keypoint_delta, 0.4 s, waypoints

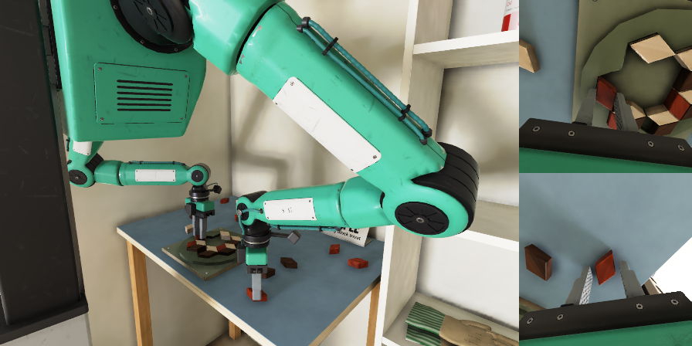R -6 423 624, 0 100 0, 3 0 -100, 42. L -206 411 916, -2 100 -7, 72 -3 -69, 28. Camera 452, 0 21 98, 100 0 0

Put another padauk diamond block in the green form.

R500499501501500457499500541 L500500500509499491489499510
